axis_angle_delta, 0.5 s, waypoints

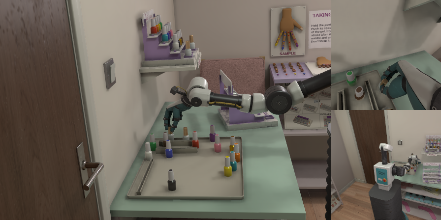R 781 -236 66, 26 23 -94, 68 -74 1, 13, tips 15 32 124, 24 59 125, 6 60 125, -10 40 66, -21 39 60. Base. Camera 484 1395 691, 18 -93 -31, -98 -16 -8

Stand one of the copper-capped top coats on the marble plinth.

position: 0.0 0.0 -0.1; rotation: 0.20 0.97 -0.14 0.1; gripper: 0.0; thumb: 0.1 1.0 -0.3; index: -0.1 -0.4 -0.2; middle: 0.0 -0.4 -0.2; ring: 0.0 0.0 -0.4; little: 0.1 0.0 -0.3
base: 0.0 0.0 0.0
